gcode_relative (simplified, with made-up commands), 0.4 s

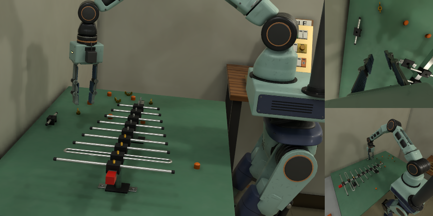R 633 7 120, 3 2 -100, -82 -57 -3, 42. Base. Camera 275 1578 658, 6 -94 -33, -99 -9 8

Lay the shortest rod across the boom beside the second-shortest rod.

G91 G1 X89.1 Y-28.2 Z-28.4 A0.5 B-1.3 C-26.4 S42.0
